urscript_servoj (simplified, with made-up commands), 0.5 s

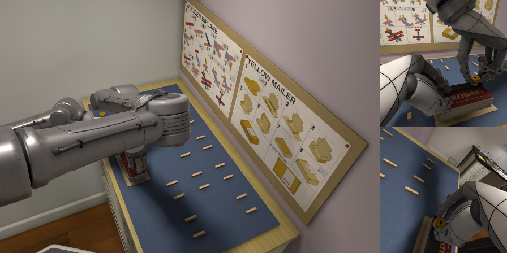R joints 78 13 -100 93 91 -98 -154, 485 -9 75, 0 0 -100, -31 -95 0, 21, tips 15 31 134, 26 68 136, 7 69 135, -11 44 72. L joints -12 12 -21 121 33 -47 14, 470 88 63, 10 -64 -76, -96 15 -25, 8, tips 17 -39 134, 26 -63 135, 7 -63 135, -11 -44 72. Torso joints 898. Base. Camera 223 -576 868, 45 55 -70, 81 -58 7
right: servoj([1.3664, 0.2220, -1.7504, 1.6271, 1.5917, -1.7048, -2.6894])
right: rq_move(202)
right: set_thumb([0.015, 0.031, 0.134])
right: set_index([0.026, 0.068, 0.136])
right: set_middle([0.007, 0.069, 0.135])
right: set_ring([-0.011, 0.044, 0.072])
left: servoj([-0.2141, 0.2126, -0.3597, 2.1126, 0.5828, -0.8250, 0.2444])
left: rq_move(236)
left: set_thumb([0.017, -0.039, 0.134])
left: set_index([0.026, -0.063, 0.135])
left: set_middle([0.007, -0.063, 0.135])
left: set_ring([-0.011, -0.044, 0.072])
set_torso([0.898])
set_base([0.000, 0.000, 0.0000])

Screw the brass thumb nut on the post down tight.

right: servoj([1.2861, 0.2945, -1.5841, 1.4698, 1.8462, -1.6095, -2.2194])
right: rq_move(245)
right: set_thumb([0.015, 0.035, 0.134])
right: set_index([0.025, 0.063, 0.135])
right: set_middle([0.007, 0.067, 0.135])
right: set_ring([-0.011, 0.044, 0.069])
left: servoj([-0.2152, 0.2123, -0.3614, 2.1025, 0.5829, -0.8190, 0.2377])
left: rq_move(208)
left: set_thumb([0.015, -0.028, 0.137])
set_base([0.000, 0.000, -0.0004])
